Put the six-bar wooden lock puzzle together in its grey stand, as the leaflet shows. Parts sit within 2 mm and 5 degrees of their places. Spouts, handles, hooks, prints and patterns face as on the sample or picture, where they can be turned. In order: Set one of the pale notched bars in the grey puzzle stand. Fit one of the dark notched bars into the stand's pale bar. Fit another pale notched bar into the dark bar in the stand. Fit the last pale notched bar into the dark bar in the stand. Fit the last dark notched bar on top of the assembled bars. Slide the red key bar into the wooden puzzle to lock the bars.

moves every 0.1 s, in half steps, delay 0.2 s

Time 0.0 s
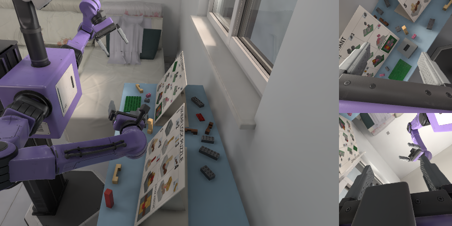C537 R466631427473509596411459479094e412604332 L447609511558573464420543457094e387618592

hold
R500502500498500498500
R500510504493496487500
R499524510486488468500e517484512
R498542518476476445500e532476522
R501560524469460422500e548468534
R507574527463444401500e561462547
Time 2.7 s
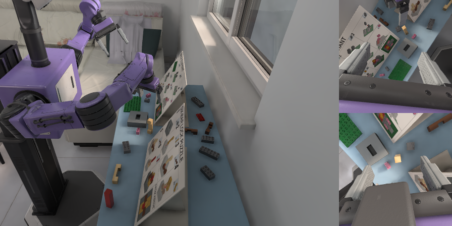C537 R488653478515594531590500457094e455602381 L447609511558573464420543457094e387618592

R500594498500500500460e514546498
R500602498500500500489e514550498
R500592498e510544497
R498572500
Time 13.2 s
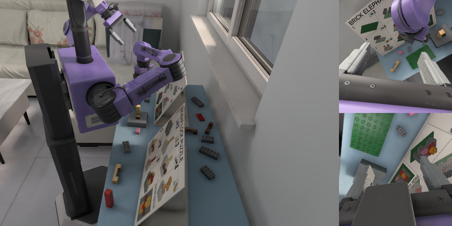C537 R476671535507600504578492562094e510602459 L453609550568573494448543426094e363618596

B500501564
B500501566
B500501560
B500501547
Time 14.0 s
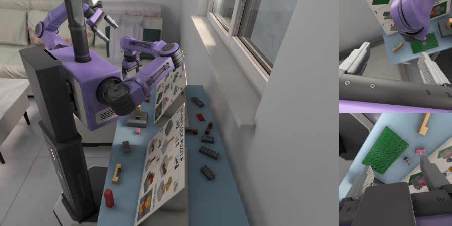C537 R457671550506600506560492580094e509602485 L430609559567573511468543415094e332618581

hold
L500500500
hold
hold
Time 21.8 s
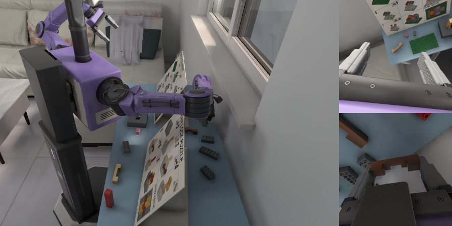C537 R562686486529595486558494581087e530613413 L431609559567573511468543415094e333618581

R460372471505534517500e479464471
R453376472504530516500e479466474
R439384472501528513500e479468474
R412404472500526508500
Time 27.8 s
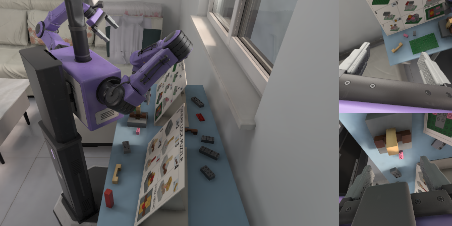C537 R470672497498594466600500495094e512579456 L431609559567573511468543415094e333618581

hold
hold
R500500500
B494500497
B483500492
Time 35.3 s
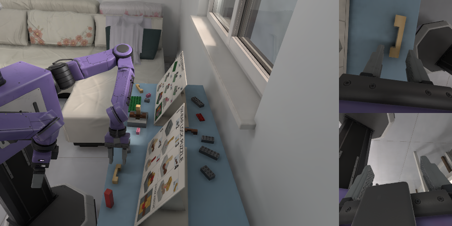C537 R398670377467594489532500405094e373578323 L458695414499596471400500502044e453616510

L500514500
L500524500
L500532500500502500500
L500534500
L500534500
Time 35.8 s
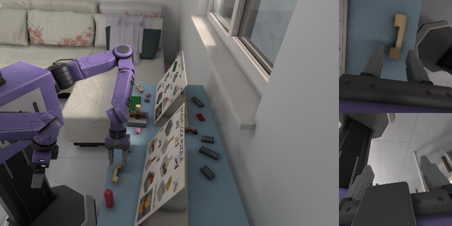C537 R398670377467594489532500405094e373578323 L458698414499596471400500503044e453617509

L500530500
L500522500
L500514500
L500508500
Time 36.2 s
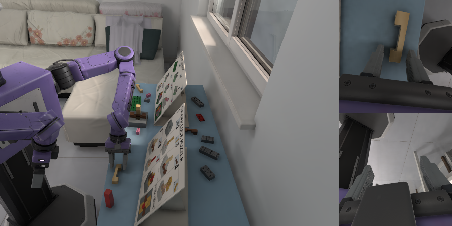C537 R398670377467594489532500405094e373578323 L458703414499596471400500503044e454619508

hold
hold
L500500500502500499460
L500498500502500499460
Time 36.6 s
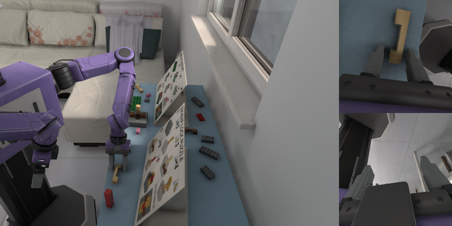C537 R398670377467594489532500405094e373578323 L458704414499596471400500503044e455619508

L500498500500500500474
hold
hold
hold
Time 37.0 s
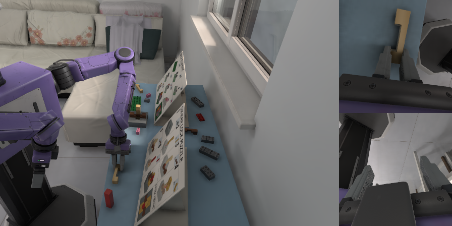C537 R398671377467594489532500405094e373578323 L458704414499596471400500503021e455619508

L500482500500496500500
L501466502503492501500
L503458507503480503500
L502462516507468506500
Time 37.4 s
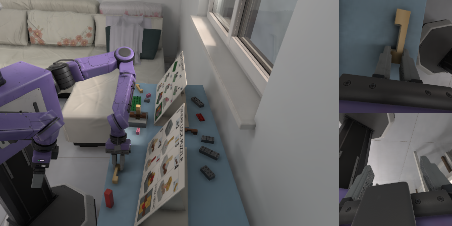C537 R398671377467594489532500405094e373578323 L458702414500596471400500501021e454618508

L506472528507458508500
L508478538507452508500
L510482543507452508500
L509484546507452508500
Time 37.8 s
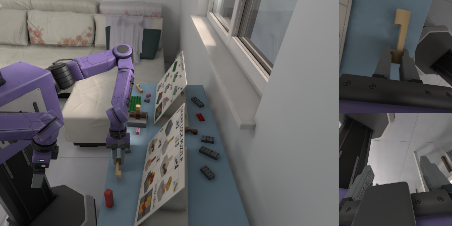C537 R398671377467594489532500405094e373578323 L459696418502597475402497480021e452617511

L509482546507452508500
L509482544507452508500
L509480544509452505500
L510480541509454505500
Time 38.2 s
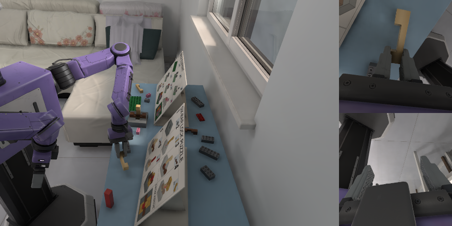C537 R398670377467594489532500405094e373578323 L461693426504598479412494454021e448617517

L510480541509454505500
L508480542507452506500
L509480544507452506500
L509482544507452506500
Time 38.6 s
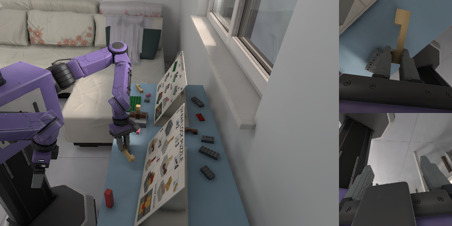C537 R398670377467594489532500405094e373578323 L462690433506599485428493431021e444618522

L509482546508452503500
L509484546508452503500
L509484546507452502500
L509484544508452503500
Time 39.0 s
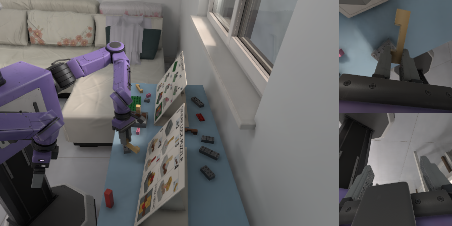C537 R398670377467594489532500405094e373578323 L464687440507599490450495413021e440620526

L509484544507452502500
L509484544507452502500
L509484546507452502500
L509484546507452502500
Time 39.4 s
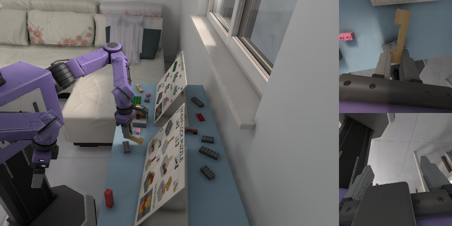C537 R398670377467594489532500405094e373578323 L465684448507600496476498403021e436623530

L509486546506452500500
L509486544506452500500
L509486544508452499500
L509486544508452499500
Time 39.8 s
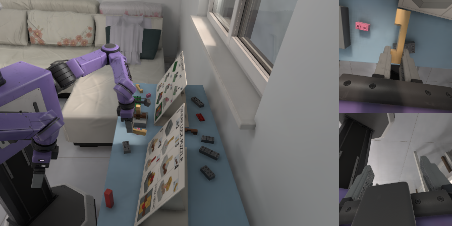C537 R398670377467594489532500405094e373578323 L467682456507600501505501400021e432626533

L509486544507452497500
L509486544507452497500
L509486544507454497500
L509486544507454497500
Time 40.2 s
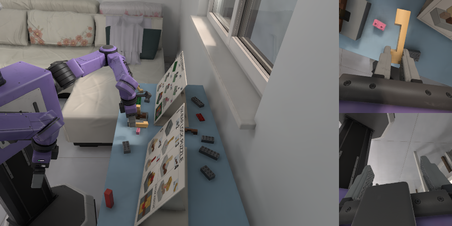C537 R398670377467594489532500405094e373578323 L468679463507599507532504405021e429628535

L509488544507452495500
L509488544507452495500
L508492542507452495500
L507494540507452495500
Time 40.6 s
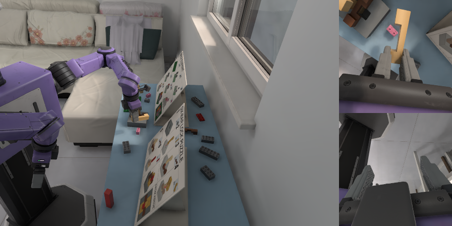C537 R398670377467594489532500405094e373578323 L470677471507599513557507418021e426631537

L506496538508452493500
L508496538508452493500
L507496540508452493500
L508494542508454493500
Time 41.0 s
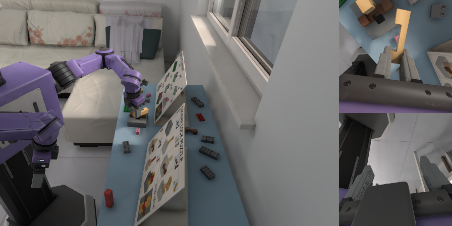C537 R398670377467594489532500405094e373578323 L471677477506598518578507438021e423633538

L509492544508454493500
L509488546508454493500
L509492546508452493500
L506498543508452493500
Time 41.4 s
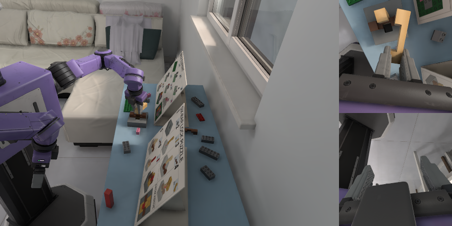C537 R398670377467594489532500405094e373578323 L472675485504597523592505461021e421635539

L504506533505456491500
L503508525506462493500
L501508514504470494500
L501506508505480496500
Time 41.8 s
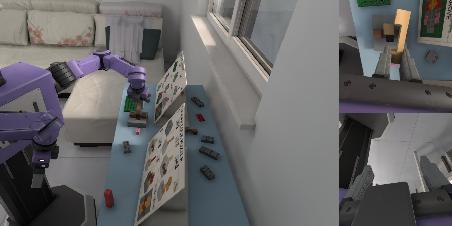C537 R398670377467594489532500405094e373578323 L473676491502596527599502487021e419636539

L501504504503488497500
hold
hold
hold
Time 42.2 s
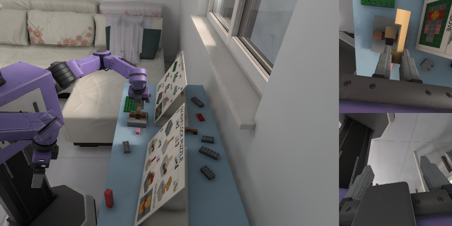C537 R398670377467594489532500405094e373578323 L474676492501596530600500497021e420636539

L497510499500502500500e495494504
L495520498e494502502
L493532498500502500500e491504504
L495538498
L497542499
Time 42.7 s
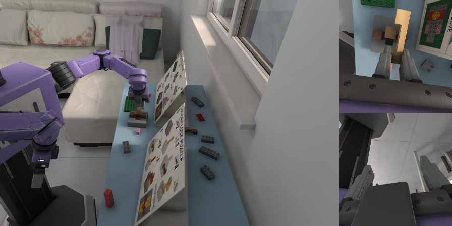C537 R398670377467594489532500405094e373578323 L473679492501595530600500496021e419636539

L499544498
L499538498
L499532496
L497524497
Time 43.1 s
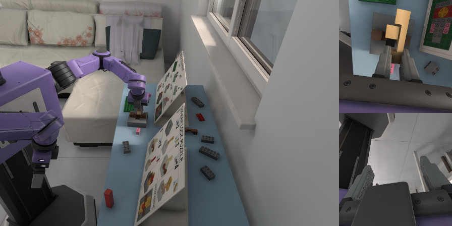C537 R398670377467594489532500405094e374578323 L473686492501595530600500496021e418637540

L497518497
L497514499
L498512501
L500512500
